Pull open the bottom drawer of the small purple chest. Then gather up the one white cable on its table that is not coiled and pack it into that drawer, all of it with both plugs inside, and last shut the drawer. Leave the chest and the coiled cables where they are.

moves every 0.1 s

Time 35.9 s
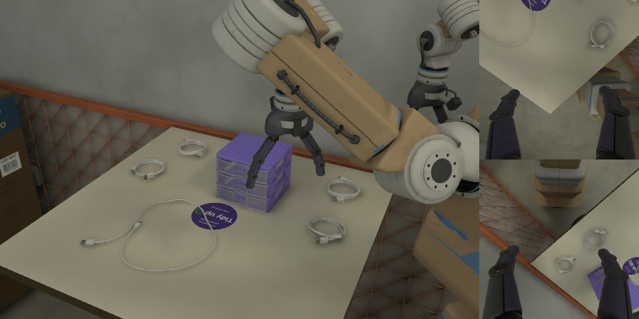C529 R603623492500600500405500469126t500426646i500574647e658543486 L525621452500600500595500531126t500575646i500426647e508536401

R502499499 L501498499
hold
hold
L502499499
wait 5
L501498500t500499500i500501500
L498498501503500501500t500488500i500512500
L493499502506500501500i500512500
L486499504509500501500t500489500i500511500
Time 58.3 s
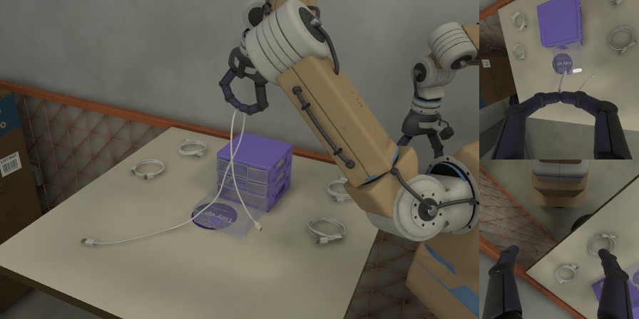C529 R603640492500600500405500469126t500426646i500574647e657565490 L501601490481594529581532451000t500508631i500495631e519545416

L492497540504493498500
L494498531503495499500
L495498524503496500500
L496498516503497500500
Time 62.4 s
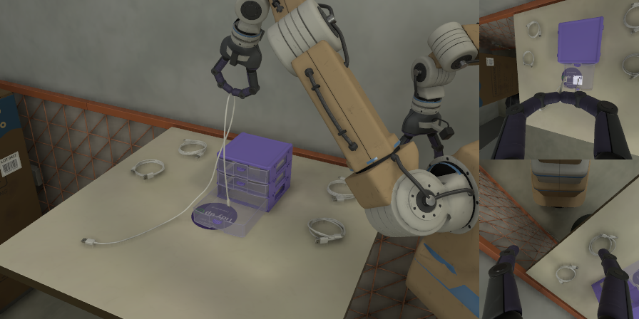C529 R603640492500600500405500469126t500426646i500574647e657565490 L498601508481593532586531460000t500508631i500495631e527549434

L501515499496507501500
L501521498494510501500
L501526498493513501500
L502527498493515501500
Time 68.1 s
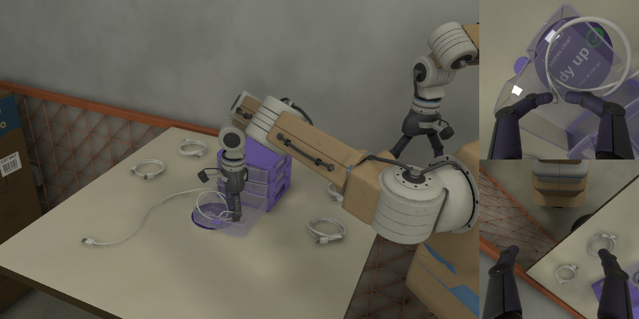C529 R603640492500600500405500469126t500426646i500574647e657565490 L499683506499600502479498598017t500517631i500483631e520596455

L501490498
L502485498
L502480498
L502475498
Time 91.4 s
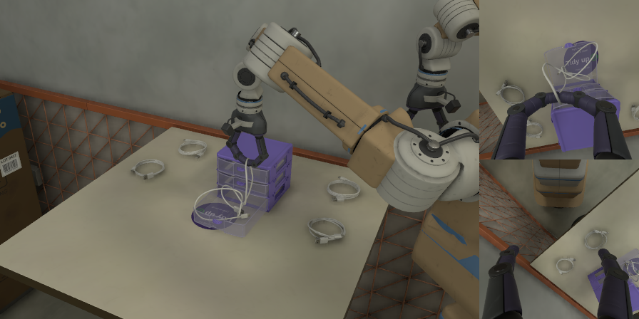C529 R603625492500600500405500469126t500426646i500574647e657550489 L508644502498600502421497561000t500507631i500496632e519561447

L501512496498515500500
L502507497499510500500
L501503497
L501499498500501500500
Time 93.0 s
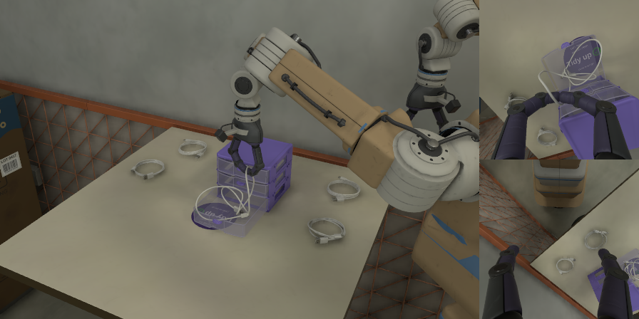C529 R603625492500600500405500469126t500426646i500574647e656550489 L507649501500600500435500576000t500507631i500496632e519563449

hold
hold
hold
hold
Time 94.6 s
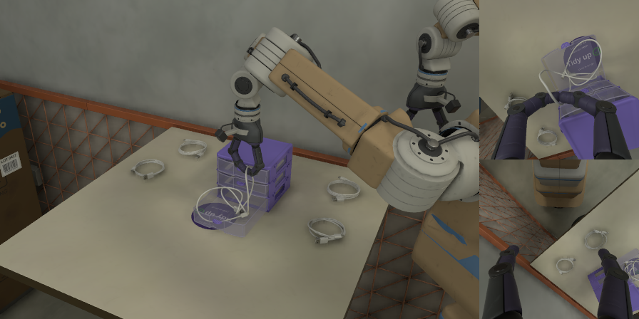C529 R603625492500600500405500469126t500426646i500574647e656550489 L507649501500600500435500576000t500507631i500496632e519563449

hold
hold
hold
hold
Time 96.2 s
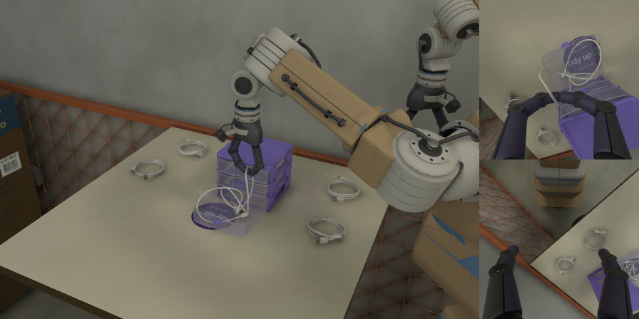C529 R603625492500600500405500469126t500426646i500574647e656550489 L507649501500600500435500576000t500507631i500496632e519563449

hold
hold
hold
hold
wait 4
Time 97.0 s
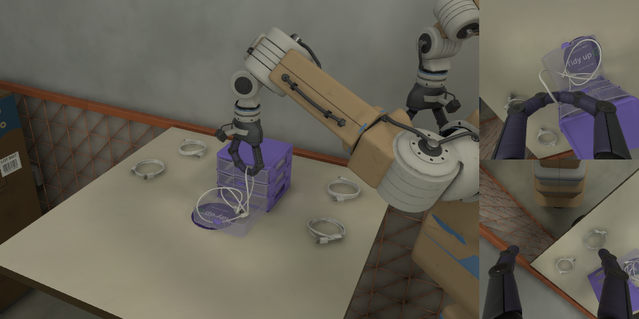C529 R603625492500600500405500469126t500426646i500574647e656550489 L507649501500600500435500576000t500507631i500496632e519563449

hold
hold
hold
hold
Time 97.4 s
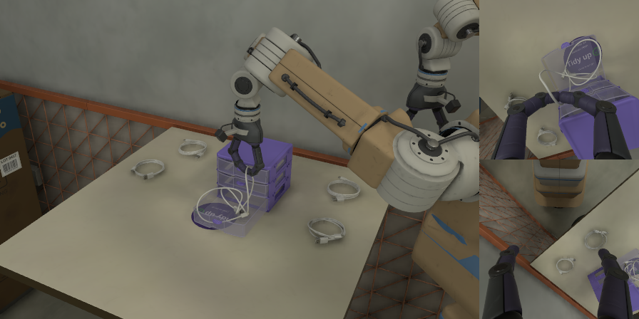C529 R603625492500600500405500469126t500426646i500574647e656550489 L507649501500600500435500576000t500507631i500496632e519563449

hold
hold
L501499499500501500500
L499500499501506500500
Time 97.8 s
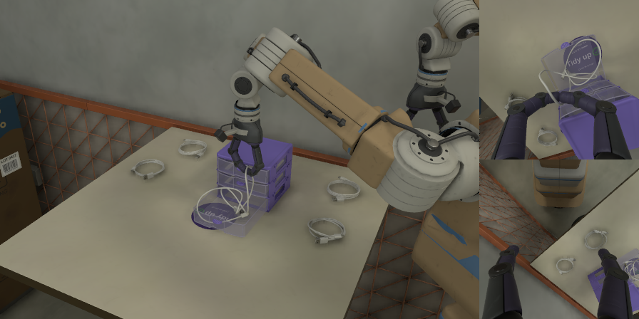C529 R603625492500600500405500469126t500426646i500574647e656550489 L507649501500600500436500577000t500507631i500496632e519563449

L496502500501512501500e498508501
L491505501502522502500e497512502
L488508503503532503500e496515502
L485511504503539504500e495516501
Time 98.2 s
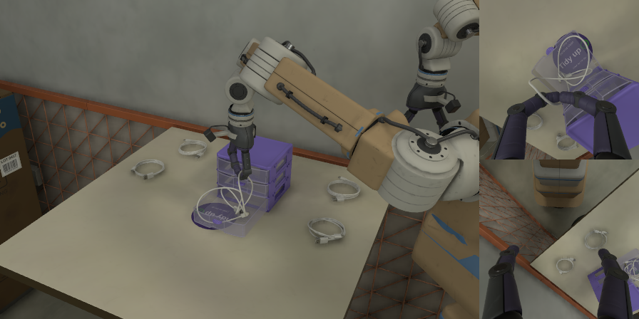C529 R603625492500600500405500469126t500426646i500574647e656550489 L502653503498600504471496596000t500507631i500496632e517566448

L484513503503542505500e496516501
L486516501501543504500e496517502
L488518499500543504500e498519503
L490520499500542504500e499522504
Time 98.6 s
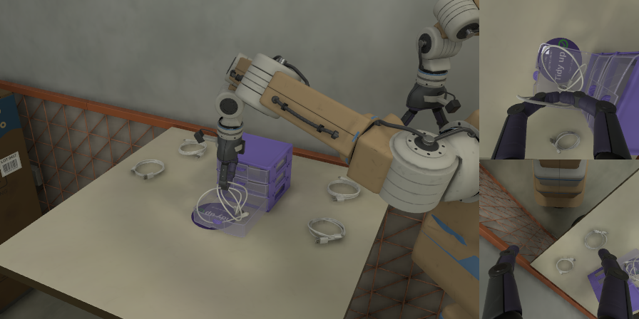C529 R603625492500600500405500469126t500426646i500574647e657550489 L495661504496600507534495594000t500507631i500496632e515573448

L493521499499541504500e503521506
L497522501499541505500e505519506
L501523503500538505500e503517506
L504521504501531504500
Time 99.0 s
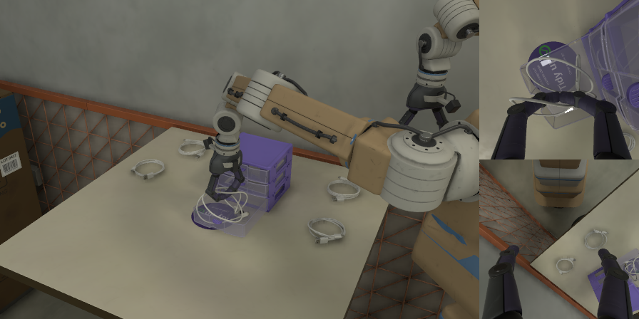C529 R603625492500600500405500469126t500426646i500574647e657550489 L494671505495599509580499560000t500507631i500496632e516581450

L506520504501524504500
L506518504503516504500
L505516503504508503500i500508495
L503513502503503502500t500496497i500507495
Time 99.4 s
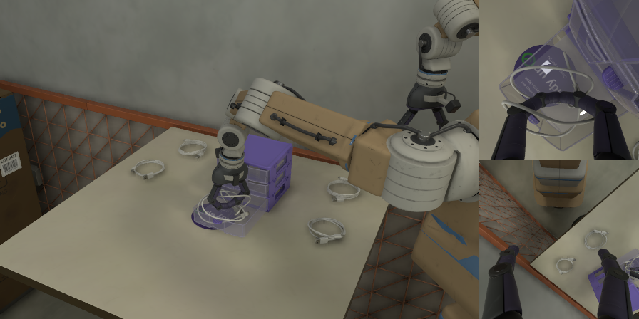C529 R603625492500600500405500469126t500426646i500574647e657550489 L495680508492599514591501541000t500507631i500496632e515585450

L502511501502501502500t500496498i500506496
L501506500
L501503499
L501501498
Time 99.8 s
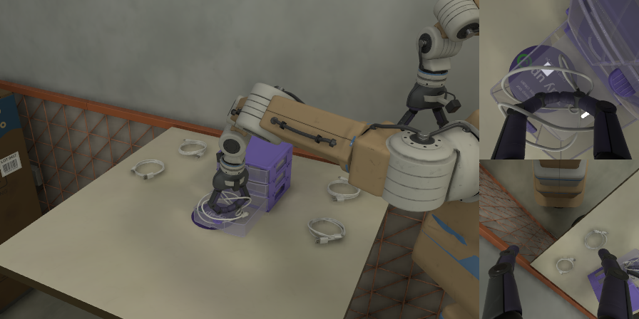C529 R603625492500600500405500469126t500426646i500574647e657550489 L495683508491598515591502541000t500507631i500495632e515587450

hold
Li500507496
Li500508496
L501498499500500500500t500495497i500508495
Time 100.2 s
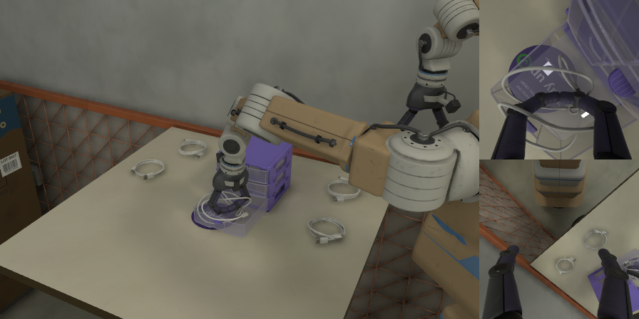C529 R603625492500600500405500469126t500426646i500574647e656550489 L495683508491598515591502541000t500507631i500495632e515587450

hold
hold
hold
L502498499
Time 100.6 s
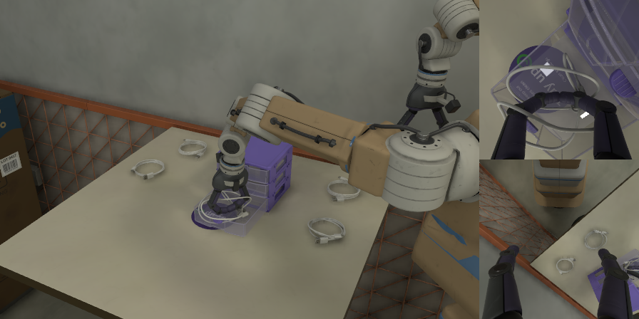C529 R603625492500600500405500469126t500426646i500574647e656550489 L495683508492599515591502541000t500507631i500495632e515587450

hold
hold
hold
hold
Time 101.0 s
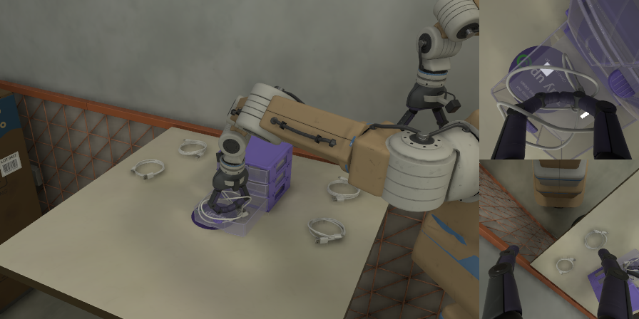C529 R603625492500600500405500469126t500426646i500574647e657550489 L495683508491598515591502541000t500507631i500495632e515587450

Lt500497498i500505496
Lt500504499i500497498
Lt500511499i500488498
L501498498t500512500i500486499
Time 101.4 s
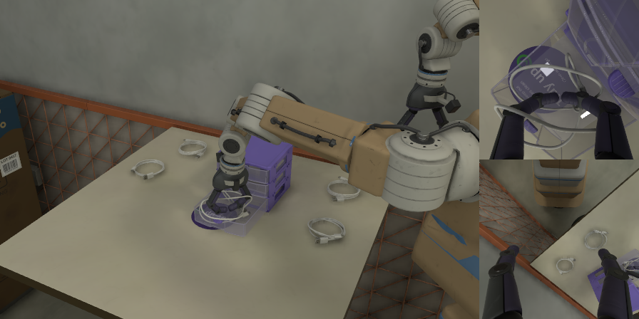C529 R603625492500600500405500469126t500426646i500574647e657550489 L495683508491598515591502541008t500514630i500489630e515587450

Li500489500
hold
Lt500501500
hold
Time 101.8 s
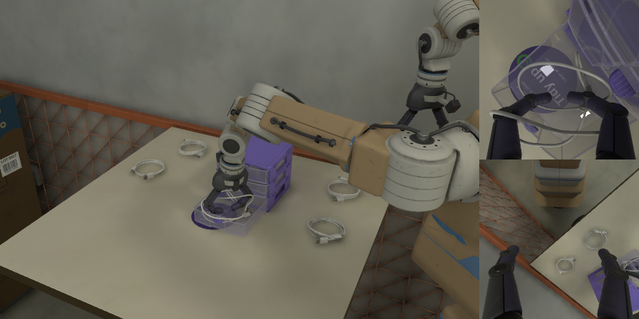C529 R603625492500600500405500469126t500426646i500574647e657550489 L495683508491598515591502541022t500520630i500481631e515587450

hold
hold
L502497498500499500500
L501495497500497500500
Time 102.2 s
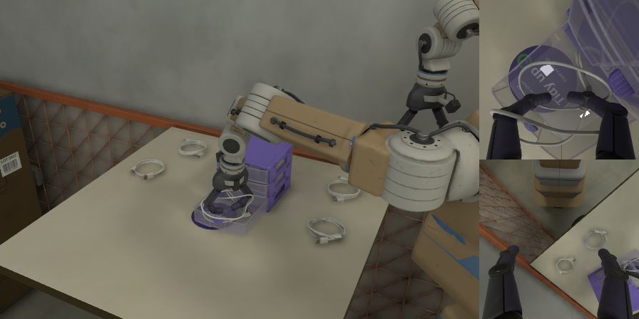C529 R603625492500600500405500469126t500426646i500574647e657550489 L495682508491599515591502542022t500520630i500481631e515587450

L500492495499492498500
L500487494498486497500
L499485494498479496500
L498486493499472495500
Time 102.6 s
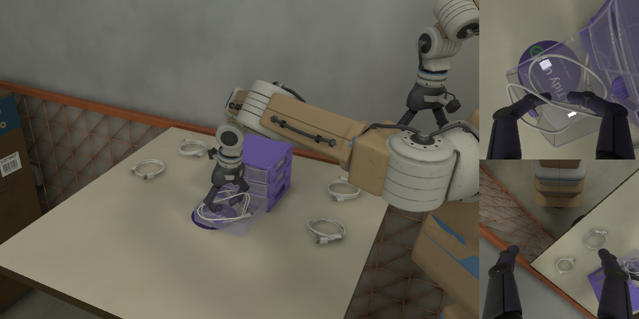C529 R603625492500600500405500469126t500426646i500574647e657550489 L494678506493599511577498564022t500520630i500481631e515586450

L498486492499466495500
L498484492498462495500
L499481492498459495500
L501479492499457495500
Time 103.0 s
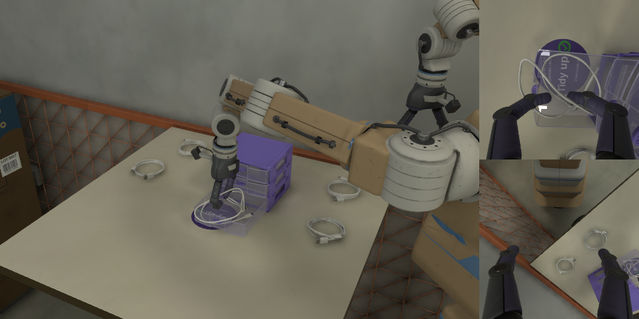C529 R603625492500600500405500469126t500426646i500574647e657550489 L493671504496600506528496596022t500520630i500481631e517585452

L501479491499454496500
L501483490498455497500e507494505
L502486489498455497500e503493502
L502488488498456497500e501494500
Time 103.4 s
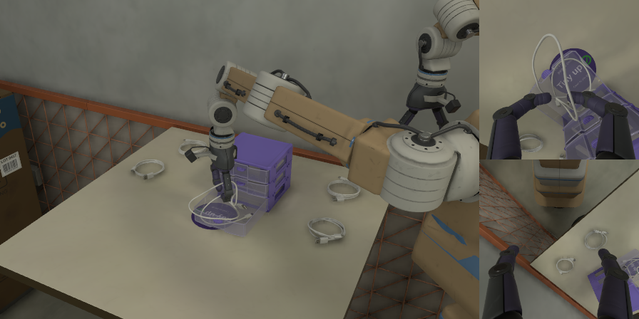C529 R603625492500600500405500469126t500426646i500574647e657550489 L492665501498600502468497595022t500520630i500481631e518582452

L501490489498463498500e502496502
L501492491498473499500e502496501
L503494494499485500500e501498501
L503497496500494500500
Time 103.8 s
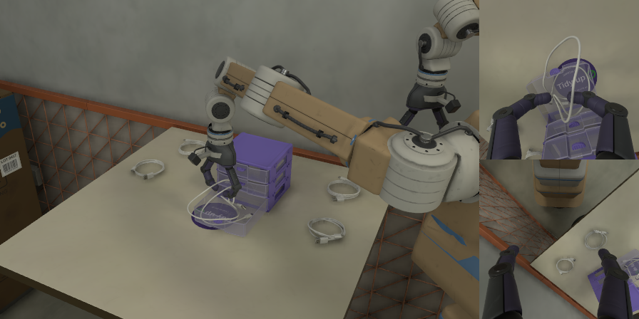C529 R603625492500600500405500469126t500426646i500574647e657550488 L492662498500600500432500573022t500520630i500481631e517579451

hold
hold
hold
hold
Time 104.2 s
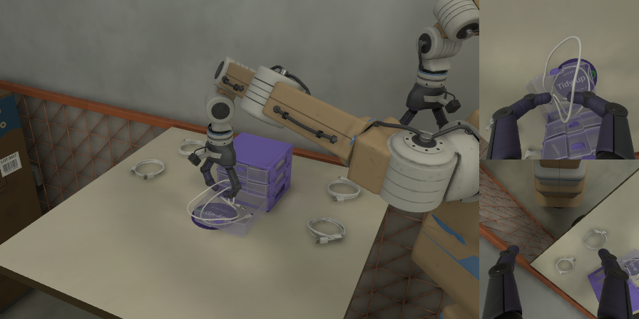C529 R603625492500600500405500469126t500426646i500574647e657550489 L492662498500600500432500573022t500520630i500481631e517579451

hold
L503498497
hold
hold
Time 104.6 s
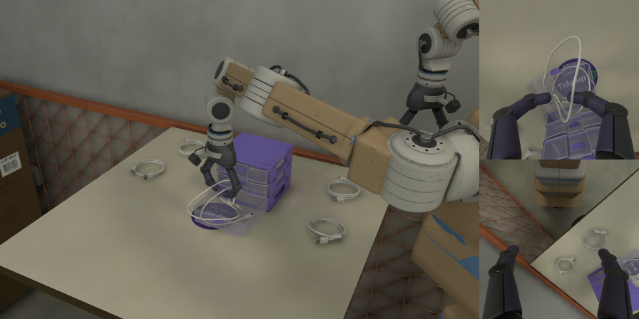C529 R603625492500600500405500469126t500426646i500574647e657550489 L492662498500600500432500573022t500520630i500481631e517579451

hold
hold
hold
hold
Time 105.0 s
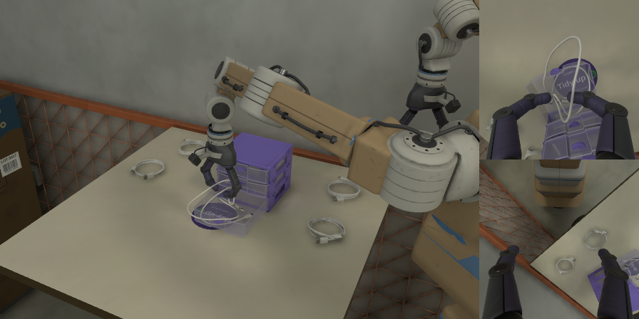C529 R603625492500600500405500469126t500426646i500574647e657550489 L492662498500600500432500573022t500520630i500481631e517579451

hold
hold
hold
hold
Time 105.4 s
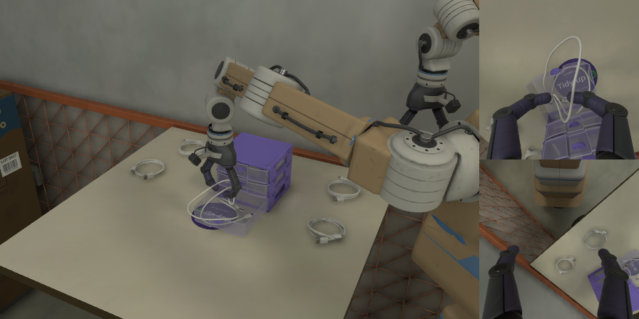C529 R603625492500600500405500469126t500426646i500574647e657550489 L492662498500600500432500573022t500520630i500481631e517579451

hold
hold
hold
hold
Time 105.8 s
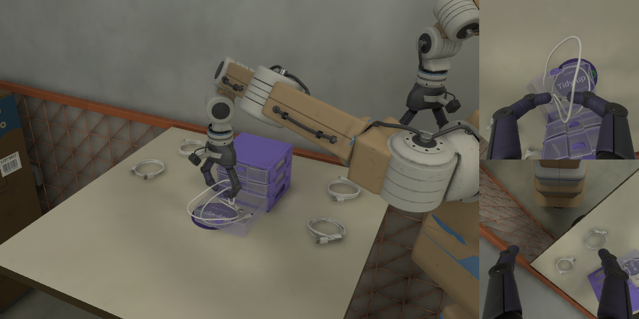C529 R603625492500600500405500469126t500426646i500574647e657550489 L492662498500600500432500573022t500520630i500481631e517579451

hold
hold
hold
hold
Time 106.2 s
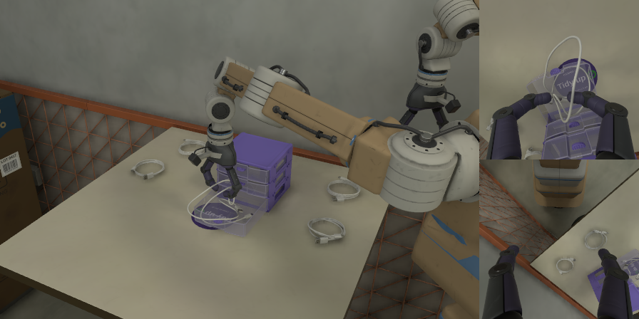C529 R603625492500600500405500469126t500426646i500574647e657550489 L492662498500600500432500573022t500520630i500481631e517579451

hold
hold
hold
hold
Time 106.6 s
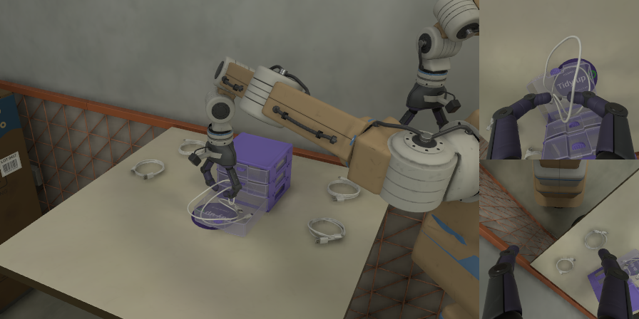C529 R603625492500600500405500469126t500426646i500574647e657550489 L492662498500600500432500573022t500520630i500481631e517579451

hold
hold
hold
hold
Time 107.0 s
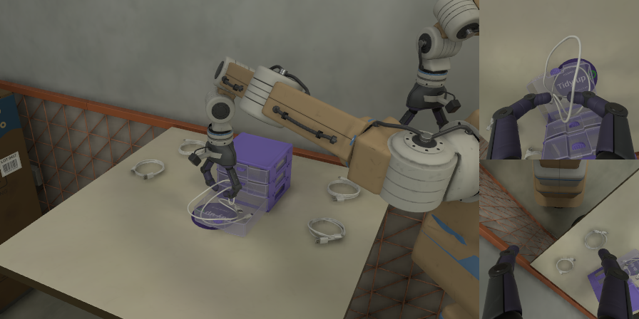C529 R603625492500600500405500469126t500426646i500574647e657550489 L492662498500600500432500573022t500520630i500481631e517579451

hold
hold
hold
hold
